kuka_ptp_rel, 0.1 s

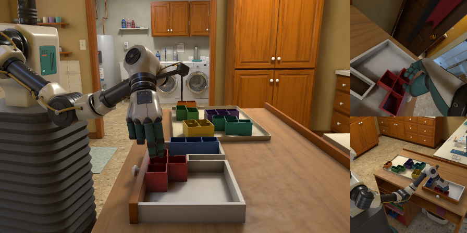R joints 56 3 66 -32 -96 59, 642 -350 85, 8 0 -100, 35 -94 3, 17, tips 14 31 124, 24 63 125, 6 63 125, -10 40 66, -21 39 59. Torso joints 289. Base. Camera 845 -906 314, -26 93 -25, 96 27 -1

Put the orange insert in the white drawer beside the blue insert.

PTP_REL {A1 -1.25, A2 -0.84, A3 3.63, A4 0.32, A5 -0.94, A6 -3.62}
GRIP(16.9)
